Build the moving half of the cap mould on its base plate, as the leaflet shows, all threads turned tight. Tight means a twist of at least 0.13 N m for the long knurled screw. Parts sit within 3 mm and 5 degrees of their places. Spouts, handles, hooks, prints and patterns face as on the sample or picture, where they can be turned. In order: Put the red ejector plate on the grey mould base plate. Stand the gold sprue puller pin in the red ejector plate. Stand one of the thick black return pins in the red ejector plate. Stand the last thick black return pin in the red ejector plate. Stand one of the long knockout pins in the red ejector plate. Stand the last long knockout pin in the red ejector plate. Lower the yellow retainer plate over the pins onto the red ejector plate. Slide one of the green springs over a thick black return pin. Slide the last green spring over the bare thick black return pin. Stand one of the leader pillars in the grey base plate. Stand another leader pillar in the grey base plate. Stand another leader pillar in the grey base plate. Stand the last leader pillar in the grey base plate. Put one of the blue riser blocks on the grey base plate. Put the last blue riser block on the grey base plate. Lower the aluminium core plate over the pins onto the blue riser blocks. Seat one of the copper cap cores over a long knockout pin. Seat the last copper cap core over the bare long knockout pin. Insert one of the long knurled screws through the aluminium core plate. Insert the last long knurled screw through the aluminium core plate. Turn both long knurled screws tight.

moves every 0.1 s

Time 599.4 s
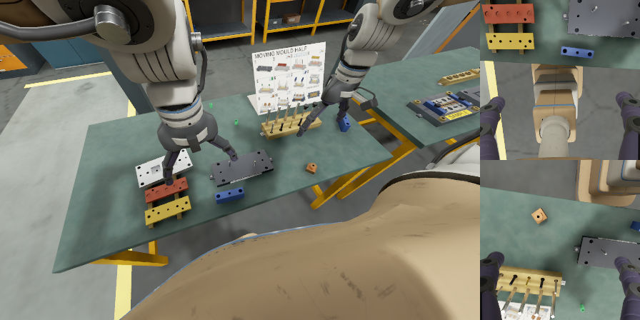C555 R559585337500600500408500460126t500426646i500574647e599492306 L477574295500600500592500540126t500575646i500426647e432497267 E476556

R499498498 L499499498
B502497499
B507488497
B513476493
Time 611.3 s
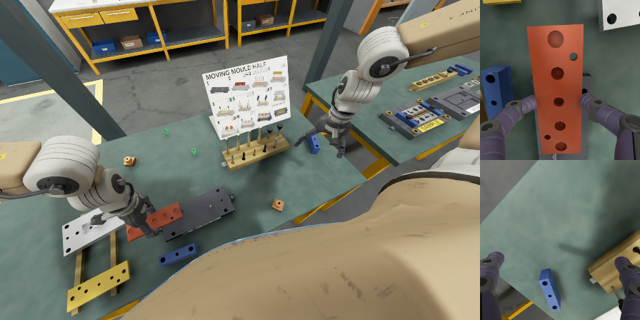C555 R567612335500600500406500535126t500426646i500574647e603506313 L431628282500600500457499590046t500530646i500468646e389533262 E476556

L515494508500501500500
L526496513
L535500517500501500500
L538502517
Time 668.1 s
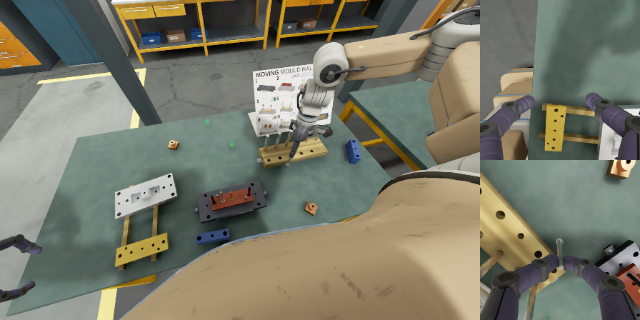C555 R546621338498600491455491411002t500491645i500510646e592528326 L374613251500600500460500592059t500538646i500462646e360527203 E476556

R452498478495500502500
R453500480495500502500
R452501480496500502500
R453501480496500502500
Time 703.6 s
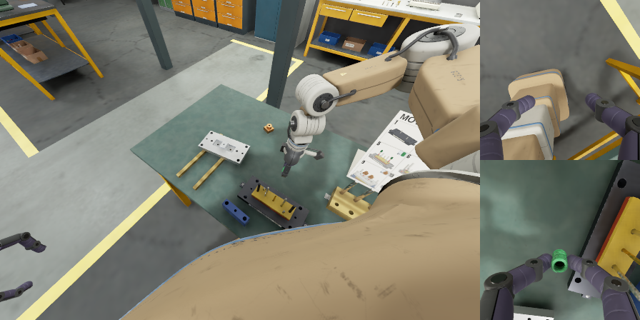C555 R538628325500600501464501407013t500484646i500514647e585535329 L374613252500600500477500597059t500538645i500463646e360525204 E476556

R457482475t500505498i500492497e448483512
R459483476i500493497e448479508
R467487479t500504499
R474492482499499501500i500494498
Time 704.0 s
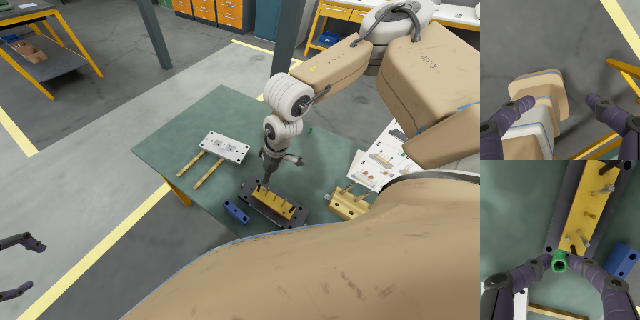C555 R521622315500600501464501407013t500484646i500514646e564528333 L374613252500600500477500597059t500538645i500463646e360526204 E476556

R484499488t500505498i500493497
R493505494
hold
R501501499i500492497
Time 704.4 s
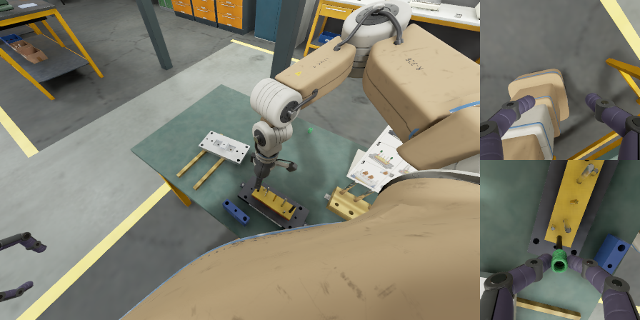C555 R516623312500600500464500407013t500484646i500514646e558529333 L374613252500600500477500597059t500538645i500463646e360526204 E476556

Rt500507497i500489496
Rt500508497i500488496
hold
Ri500487495
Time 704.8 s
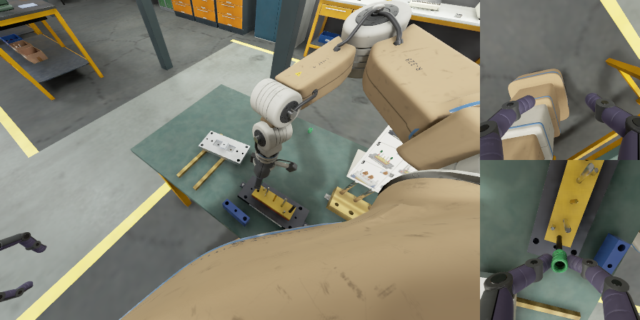C555 R516623312499600500464500407013t500485645i500514646e558529333 L374613252500600500477500597059t500538645i500463646e360526204 E476556

R502499500i500488495
R503499500i500489496
Rt500507498
Rt500506498i500490496
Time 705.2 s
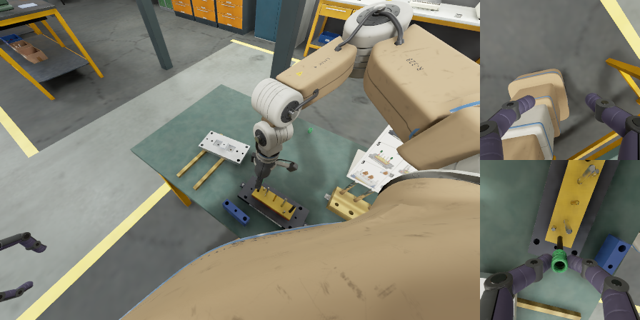C555 R516623312499600500464500407013t500484645i500514646e559529333 L374613252500600500477500597059t500538645i500463646e360526204 E476556

hold
Ri500491497
R501500499t500505498i500492497
R501503499
R502504499
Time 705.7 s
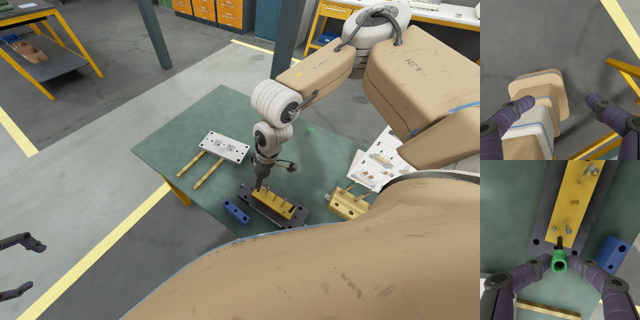C555 R516624312499600500464500407013t500484646i500514646e558530333 L374613252500600500477500597059t500538645i500463646e360526204 E476556

R502504499500500501500i500493497
R501504499i500492497
R501504499
R501504499t500506498i500491497
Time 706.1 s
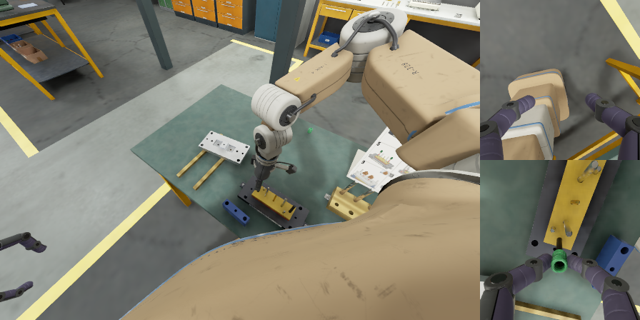C555 R516626312499600500464499407013t500484646i500514646e559532333 L374613252500600500477500597059t500538645i500463646e360526204 E476556

R502504499
R502504500
R502504500
R501502499
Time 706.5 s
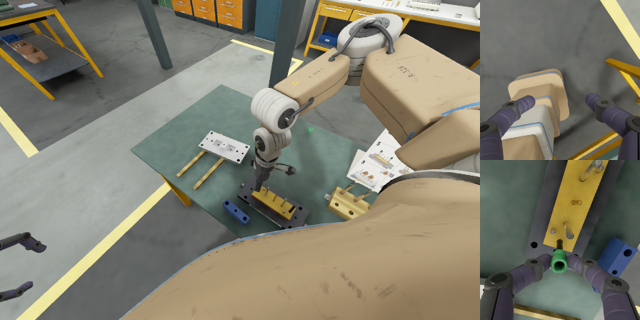C555 R516628312499600500464499407013t500484646i500514646e559534333 L374613252500600500477500597059t500538645i500463646e360526204 E476556

R501500499
hold
hold
R501509499
R501518499
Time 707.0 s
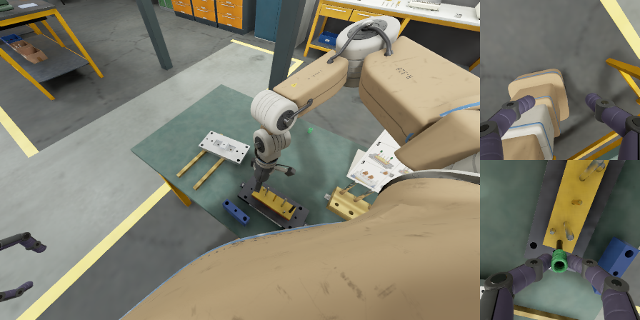C555 R516631312499600500464499407013t500484646i500514646e558535333 L374613252500600500477500597059t500538645i500463646e360526204 E476556

R502517500
R502513500
R502512499i500492497
R501512499
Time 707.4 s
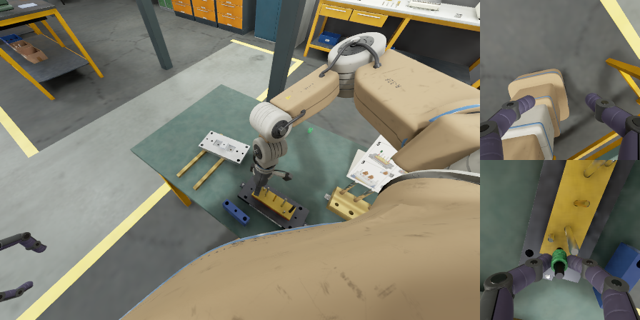C555 R516638312499600500464499407013t500484646i500514646e558541333 L374613252500600500477500597059t500538645i500463646e360526204 E476556

R501509499
R501506499
hold
hold
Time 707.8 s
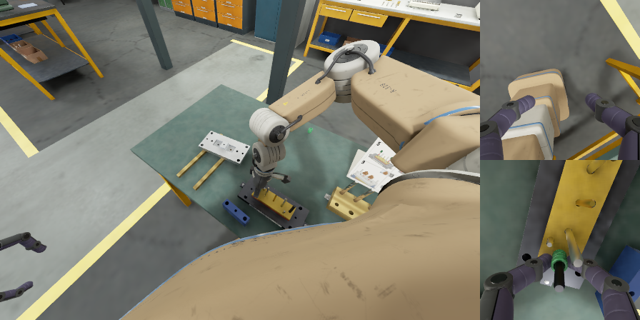C555 R516641312499600500464500407013t500484646i500514646e558543333 L374613252500600500477500597059t500538645i500463646e360526204 E476556

hold
Rt500503499i500496499
Rt500501500i500499500
Rt500498500i500502500
